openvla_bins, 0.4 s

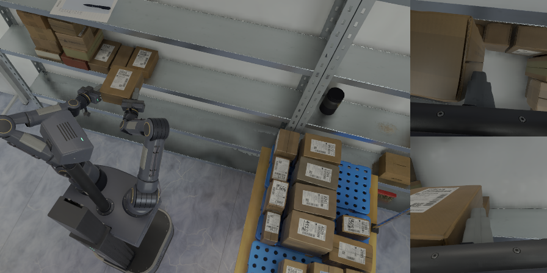R -363 -245 1738, 10 -89 45, 100 9 -4, 0. L -552 -265 1739, 39 -57 72, -91 -33 23, 0. Base. Camera 2583, 2 -48 -87

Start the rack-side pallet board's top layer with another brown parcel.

128 128 128 128 128 128 1 128 128 128 128 128 128 1 131 125 125
